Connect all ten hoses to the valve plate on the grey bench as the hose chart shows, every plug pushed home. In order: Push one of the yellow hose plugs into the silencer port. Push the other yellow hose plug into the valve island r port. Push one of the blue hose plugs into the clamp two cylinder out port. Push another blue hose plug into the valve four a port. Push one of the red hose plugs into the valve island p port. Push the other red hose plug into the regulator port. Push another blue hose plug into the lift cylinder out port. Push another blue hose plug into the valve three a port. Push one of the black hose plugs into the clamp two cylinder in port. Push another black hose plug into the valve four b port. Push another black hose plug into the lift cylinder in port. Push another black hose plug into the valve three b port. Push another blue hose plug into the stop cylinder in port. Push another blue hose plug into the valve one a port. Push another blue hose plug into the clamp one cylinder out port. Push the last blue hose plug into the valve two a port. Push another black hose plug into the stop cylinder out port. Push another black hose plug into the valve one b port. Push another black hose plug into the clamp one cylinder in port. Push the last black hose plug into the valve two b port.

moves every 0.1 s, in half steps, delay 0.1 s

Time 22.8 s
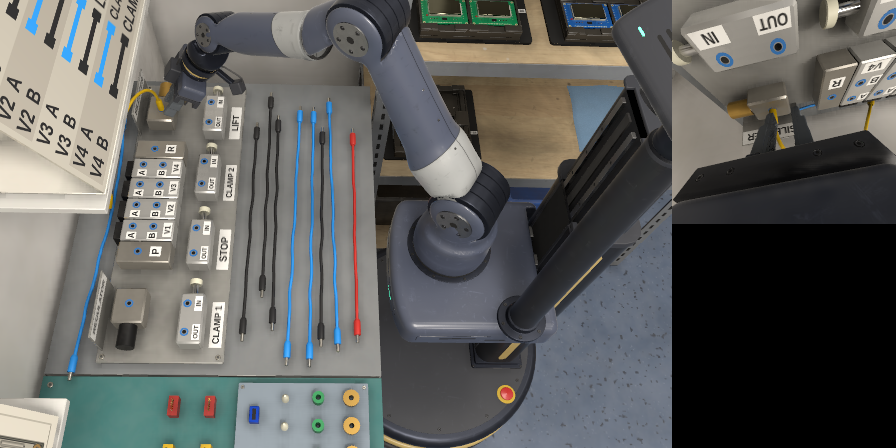C561 R423749450447585498506501400023e517655416

R489490430496550483500
R485492427496552487500
R482494425493552489500
R477496426491552491500
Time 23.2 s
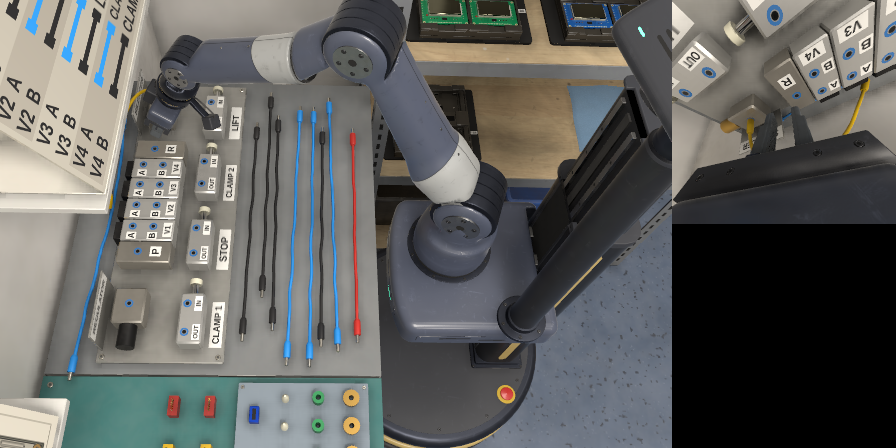C561 R420747434460591512468499405023e514653405

R475498428491552491500
R473502430491552493500
R471504432490552497500
R470508440490552499500
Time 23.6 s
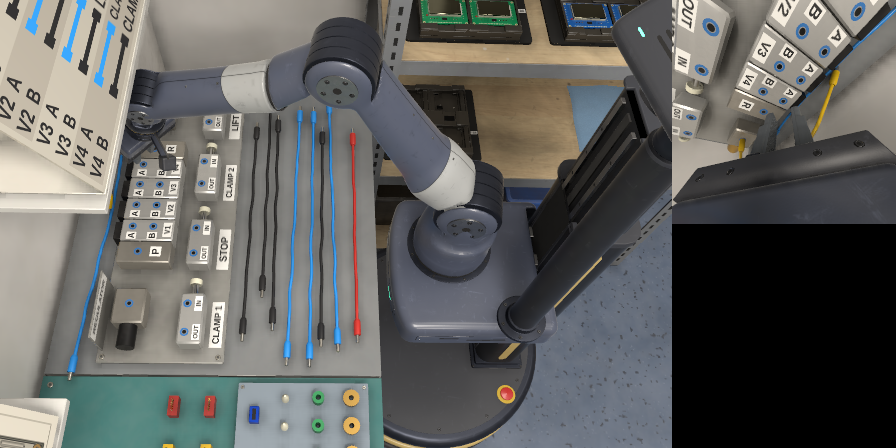C561 R415747418473594519435497424023e507657396

R469510448492552501500
R466514453494552501500
R467516461494552501500
R468520468494552503500
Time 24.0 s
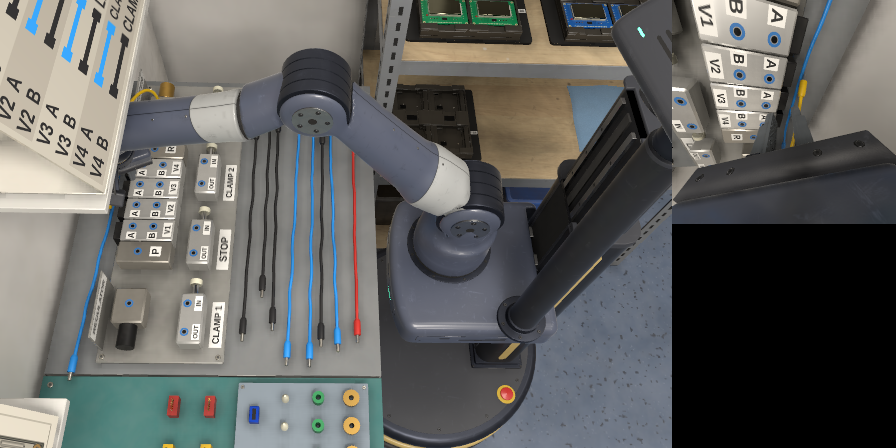C561 R407749406482596522410494456023e498666390

R471522472495552505500
R475524479495552505500
R478526481496550503500
R484524484496540503500
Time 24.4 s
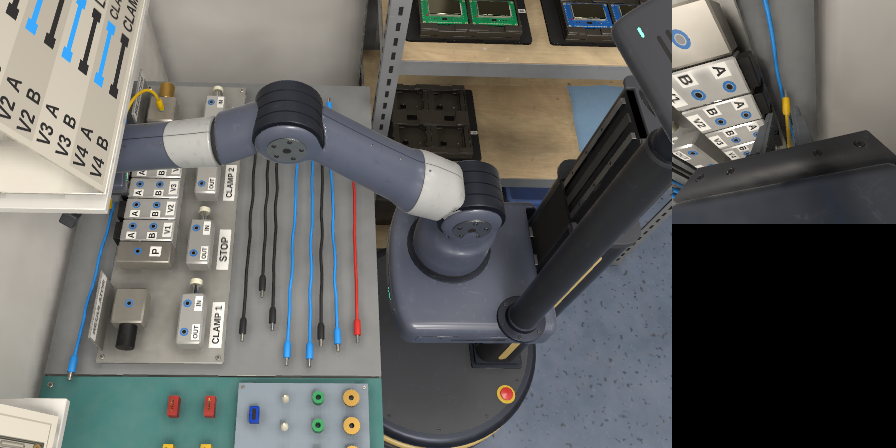C561 R400755399489596524401490496023e489677387

R491518489496528503500
R499508496498516502500
R500502500
hold
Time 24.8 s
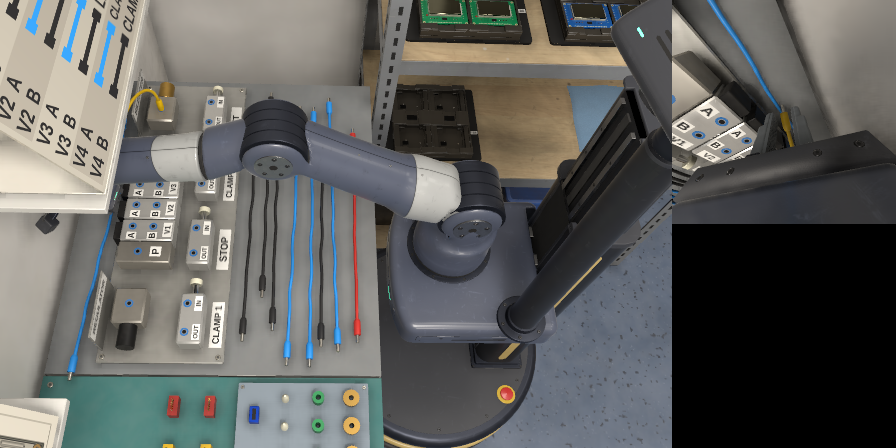C561 R398759397493597523402489519023e485685386

hold
hold
R507504511500498500500
R510512519500496500500
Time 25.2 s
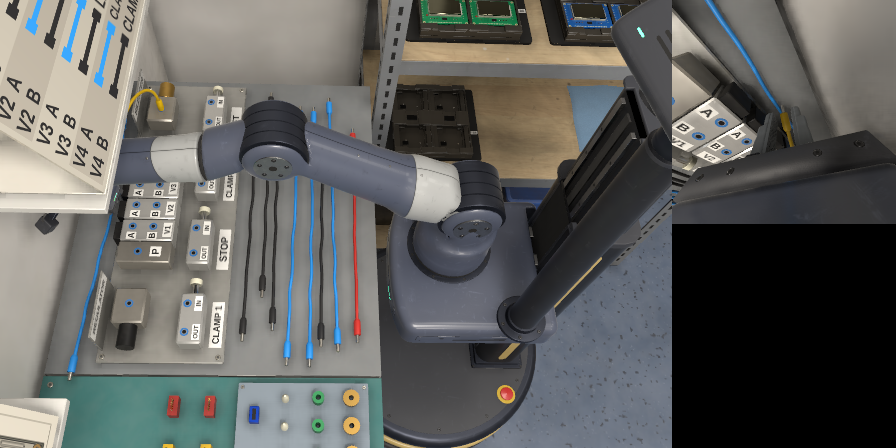C561 R398759397493597523402489519023e484685386

R507514523
R505512521
R502508514
R501504508
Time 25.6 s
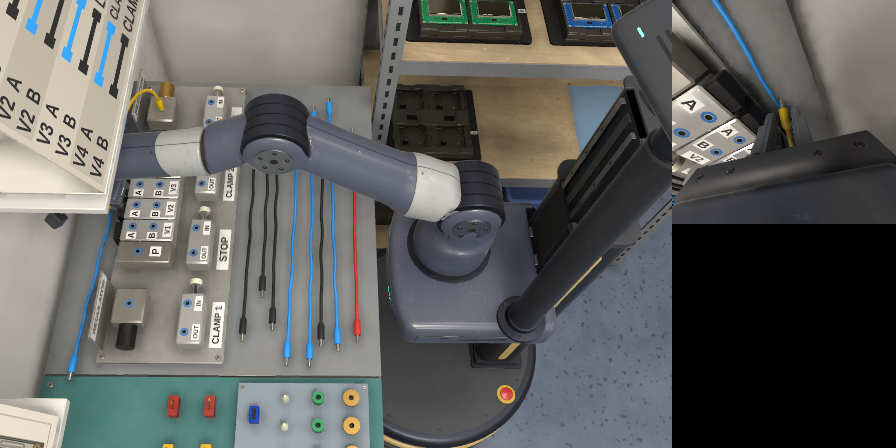C561 R399762402493597523402489517023e485684388

R501502504
hold
R504498502500500500477
hold
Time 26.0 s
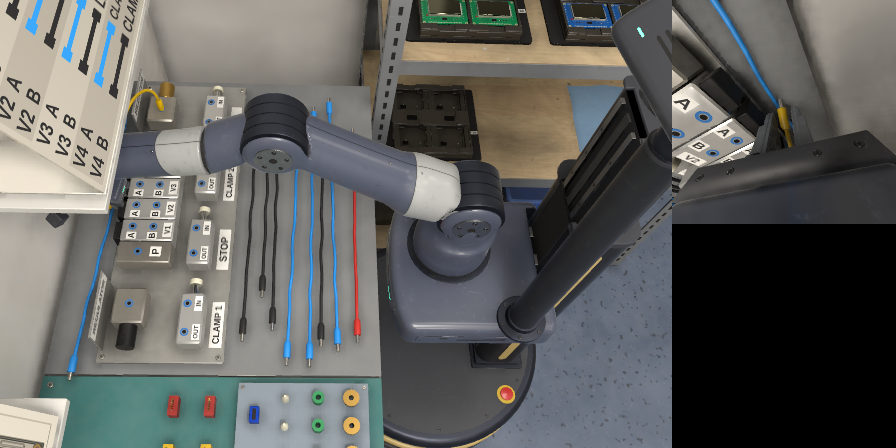C561 R399763402493597523402489517023e485684388

R502498500
hold
hold
hold
R499484506504492497500
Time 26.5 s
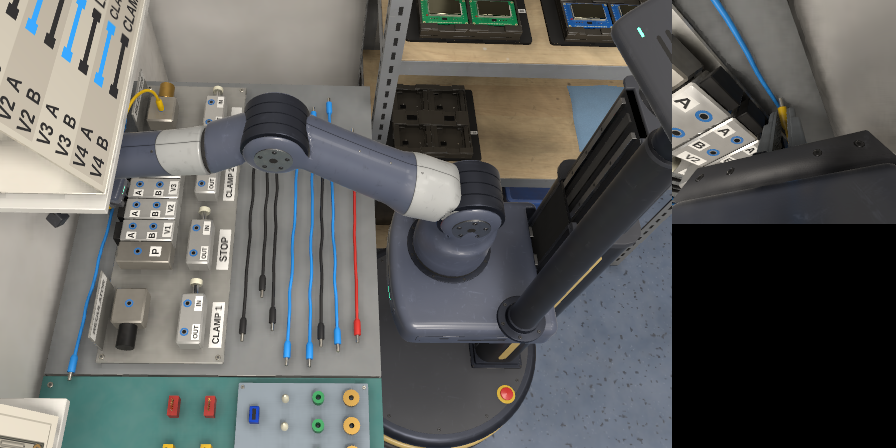C561 R399763402493597523402489517012e485684388

R498470514511484495500
R499458524519474496500
R502450533525468495500
R508450535527464497500
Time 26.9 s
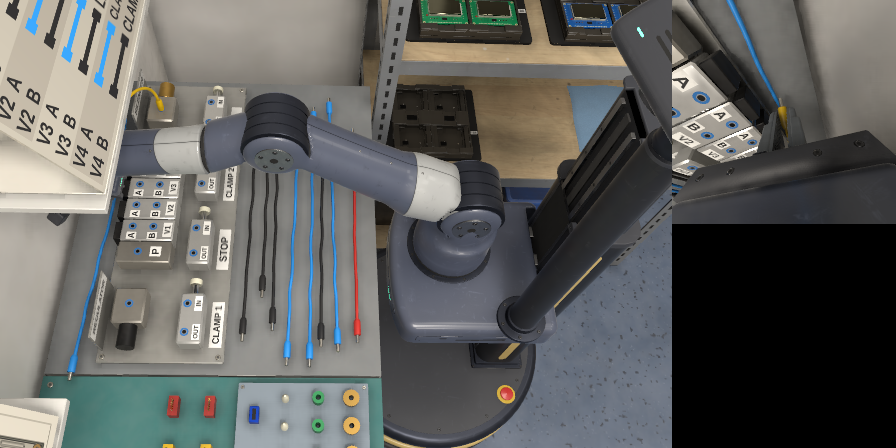C561 R398758405493595530401491505012e485683388

R515458538526464499500
R525464542524464501500
R531472542524462503500
R537478543524462505500
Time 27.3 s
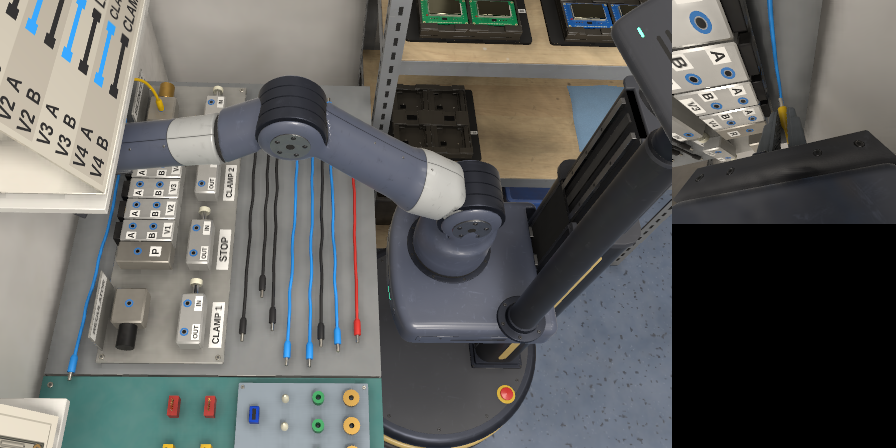C561 R401748414483588545403494476012e492672388

R541484544521462507500
R545490544521462507500
R543498542519462509500
R539506539517462510500
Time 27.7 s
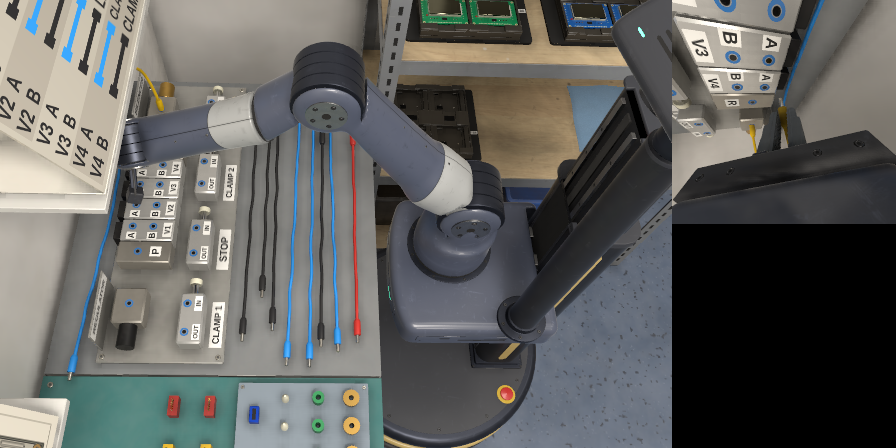C561 R410745423465578552415496448012e505658390

R534510537517464510500
R525512527513468508500
R514512514507476507500
R507508507503488504500
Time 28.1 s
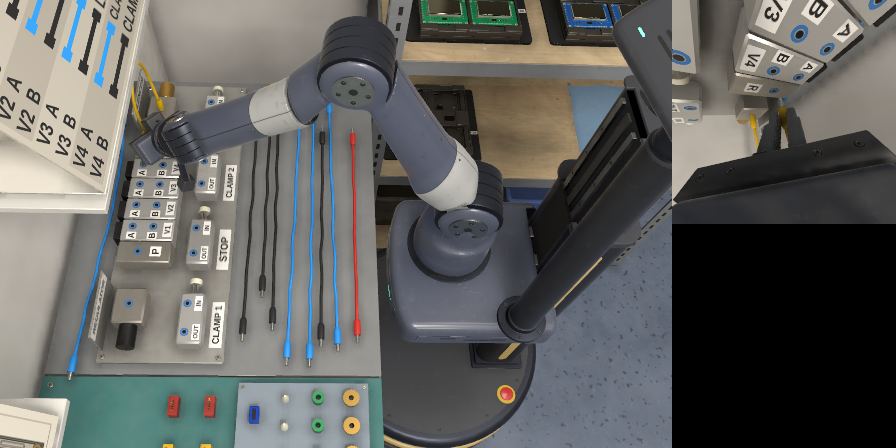C561 R417747430445568548433499426012e513652395

hold
hold
hold
hold
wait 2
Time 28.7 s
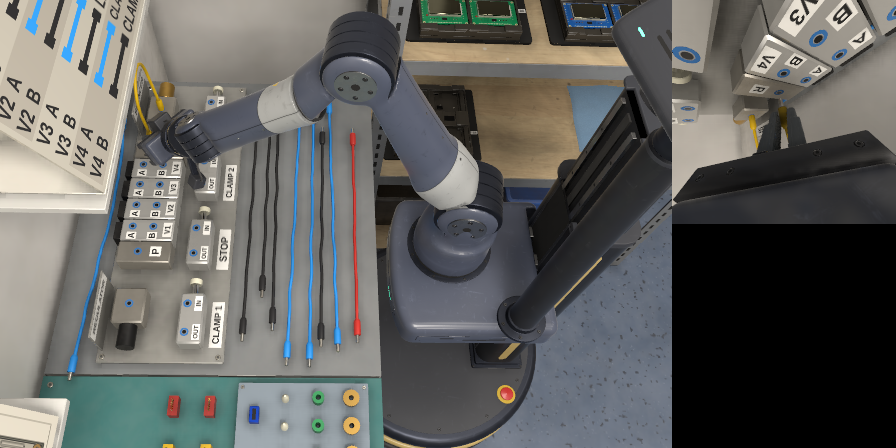C561 R418748431442567546437499423012e514652396

R502502498502500500500
R502506496502500502500
R502510498
R502512500
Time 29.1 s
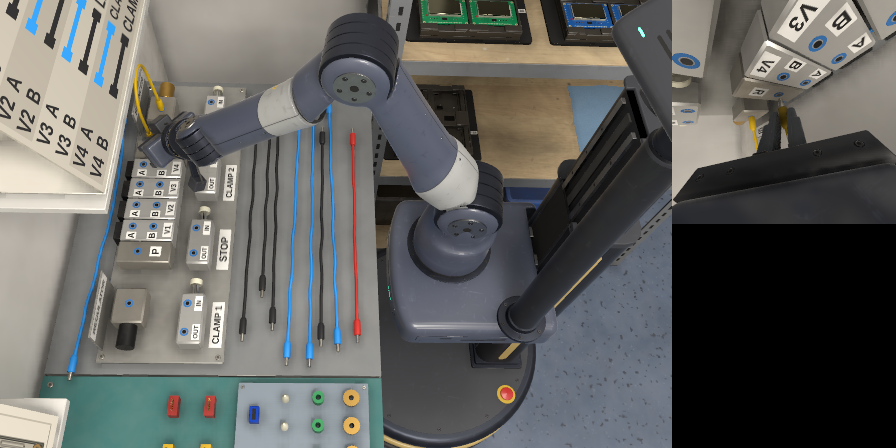C561 R418749431441566547437499423012e513652395

R502516500
R502518500
R500514500
hold
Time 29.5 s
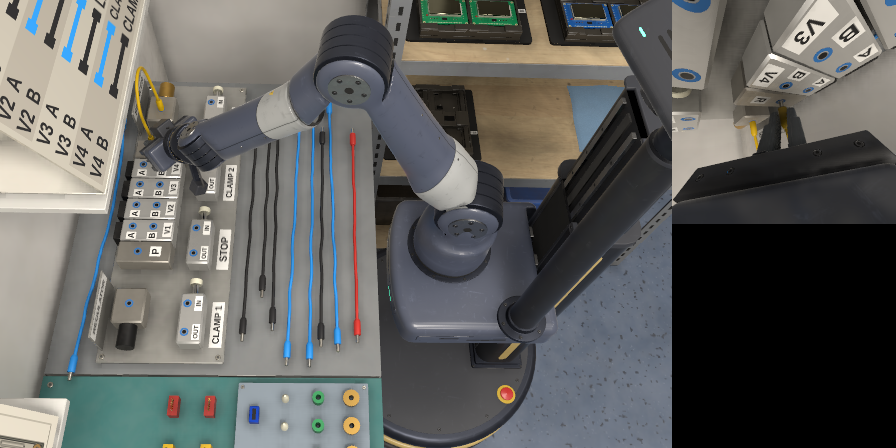C561 R418752431441565548437499423012e511653395

hold
R500514500
R500524500
R500532500
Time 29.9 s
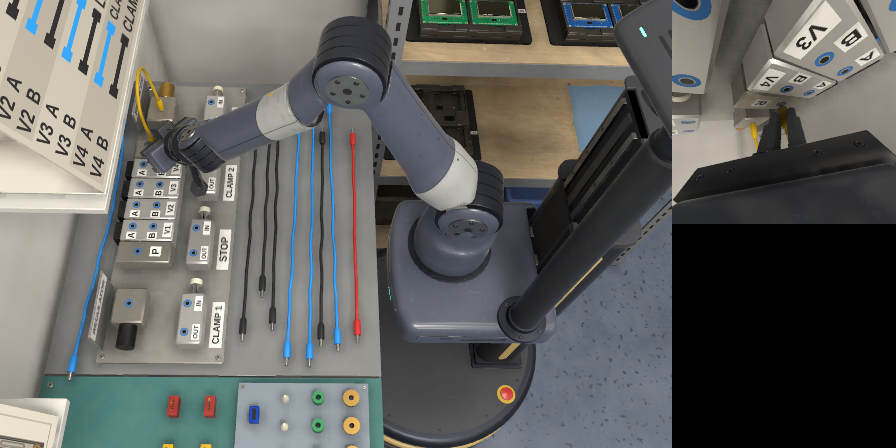C561 R418753431441565548437499423012e511654395

R500536500
hold
hold
R502516500
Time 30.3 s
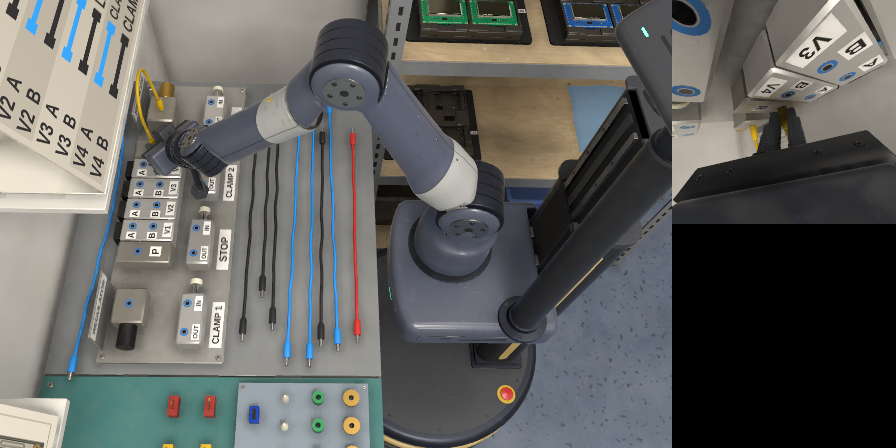C561 R418754431440564548436499423012e509655395

R502506500
R502500500
R502496500
hold
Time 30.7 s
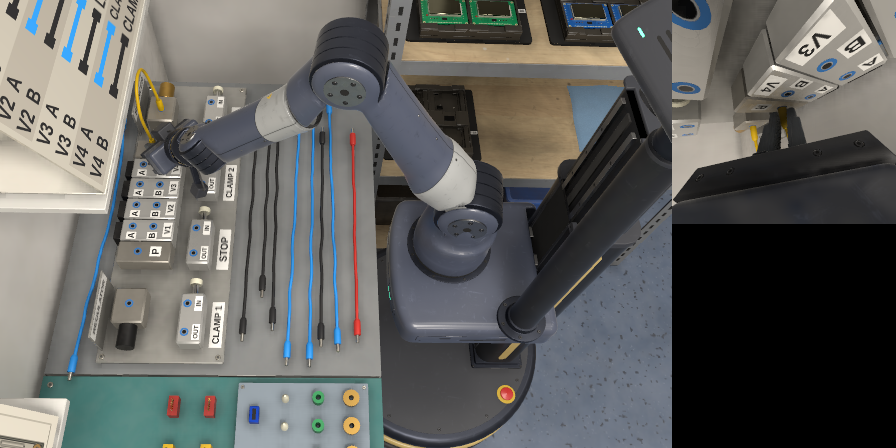C561 R418754431441565547437499423012e510655396

R502494500
hold
hold
R502496498500500500511
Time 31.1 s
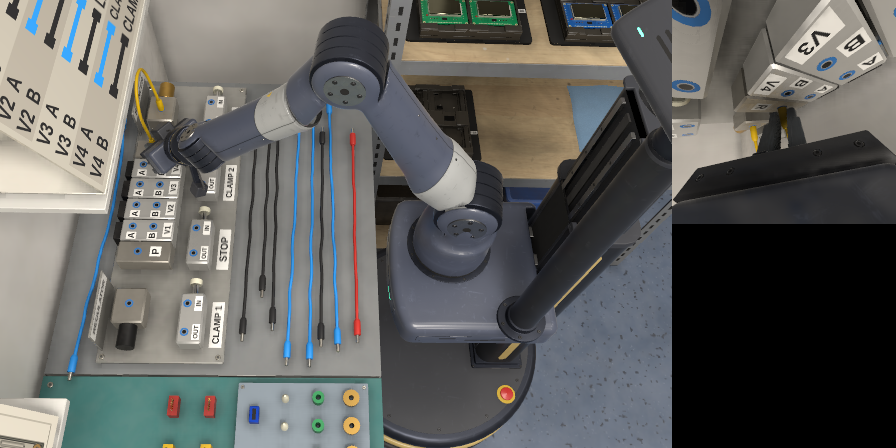C561 R418754431441566547437499423012e510654396

R502498498
hold
hold
hold
hold
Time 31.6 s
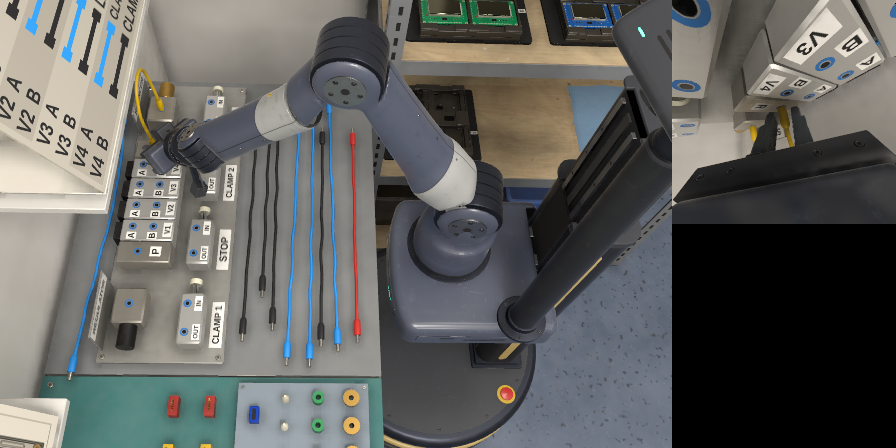C561 R418754431441566547437499423023e510654396

hold
R508492497495492493500
R517486492490484485500
R521482491488480482500
R521482491488478482500
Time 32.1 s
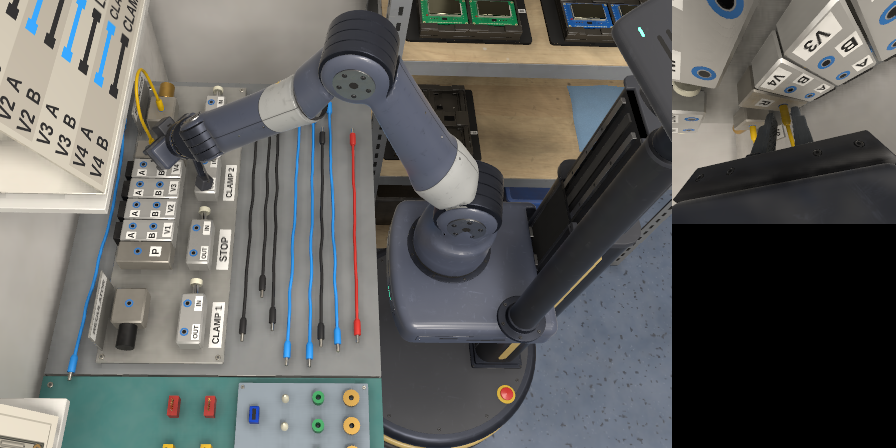C561 R420752429443574537444499417023e515651397

R521482491488478480500
R524486489489474476500
R528488487487468472500
R530488486488464468500
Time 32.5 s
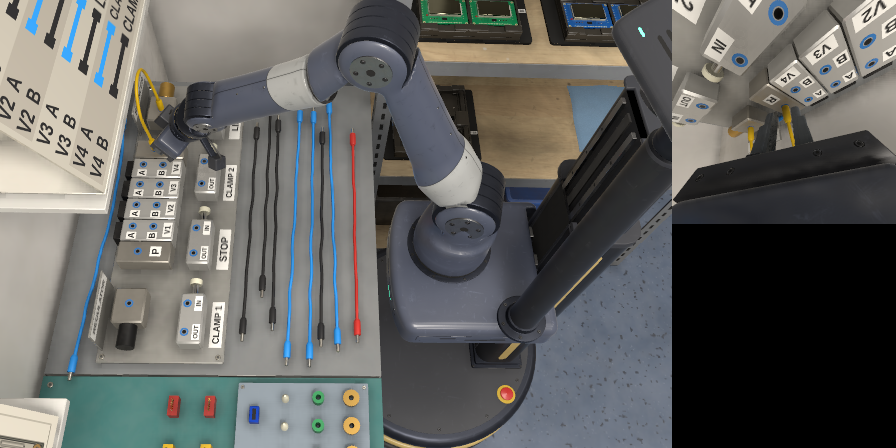C561 R425749428450583523459500409023e519649399

R530490486490460466500
R528494486492458467500
R524496489494458467500
R519498490498458467500
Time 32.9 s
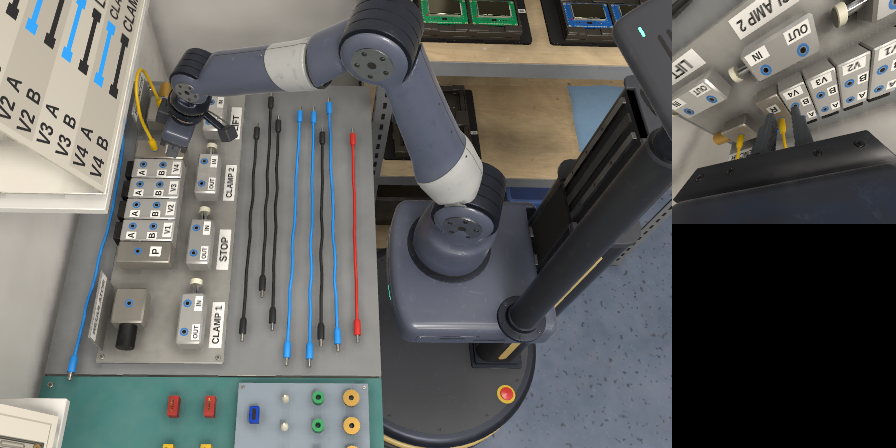C561 R431747424468595504488500401023e520648401

R517500492500458468500
R511500493504458468500
R505498495506458471500
R499498494508456471500
